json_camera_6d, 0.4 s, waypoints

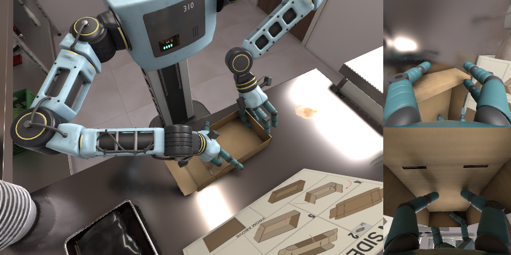R 88 64 641, 54 15 83, -52 -72 46, 38, tips 15 -22 129, 19 32 130, -19 88 119, -19 -89 117. L 225 -11 656, 43 79 43, 45 22 -86, 59, tips 19 37 131, 19 -38 131, -19 -38 131, -19 41 130. Base. Camera 617, -7 -50 -86
{"right": {"position": [0.088, 0.064, 0.641], "rotation": [-0.665, 0.678, 0.312, -0.516, -0.720, 0.464], "gripper": 0.038, "thumb": [0.015, -0.022, 0.129], "index": [0.019, 0.032, 0.130], "middle": [-0.019, 0.088, 0.119], "ring": [-0.019, -0.089, 0.117]}, "left": {"position": [0.225, -0.011, 0.656], "rotation": [0.780, -0.568, 0.263, 0.454, 0.225, -0.862], "gripper": 0.059, "thumb": [0.019, 0.037, 0.131], "index": [0.019, -0.038, 0.131], "middle": [-0.019, -0.038, 0.131], "ring": [-0.019, 0.041, 0.130]}, "base": [0.000, 0.000, 0.000]}

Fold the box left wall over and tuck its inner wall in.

{"right": {"position": [0.088, 0.072, 0.652], "rotation": [-0.662, 0.683, 0.309, -0.520, -0.716, 0.466], "gripper": 0.040, "thumb": [0.015, -0.022, 0.129], "index": [0.019, 0.034, 0.132], "middle": [-0.019, 0.080, 0.124], "ring": [-0.019, -0.080, 0.124]}, "left": {"position": [0.231, -0.001, 0.669], "rotation": [0.779, -0.576, 0.247, 0.502, 0.338, -0.796], "gripper": 0.059, "thumb": [0.019, 0.038, 0.131], "index": [0.019, -0.038, 0.131], "middle": [-0.019, -0.035, 0.132], "ring": [-0.019, 0.034, 0.132]}, "base": [0.000, 0.000, 0.000]}
